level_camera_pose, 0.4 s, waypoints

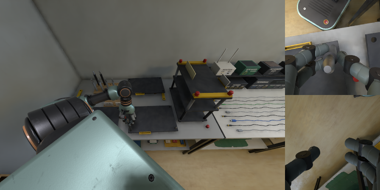R 345 731 -137, 17 98 -2, -61 12 78, 36, tips 0 -27 145, 12 26 147, -12 26 147. L -89 580 266, -1 95 -30, -98 5 19, 9, tips 0 13 145, 12 -13 146, -12 -13 146. Base. Head 40 50. Camera 1542, 0 77 64, 100 0 0
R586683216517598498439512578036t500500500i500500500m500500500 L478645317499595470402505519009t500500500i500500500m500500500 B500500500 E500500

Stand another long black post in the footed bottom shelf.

Ri500501500m500501500 L478645316499595470402505519017t500505500i500495500m500495500
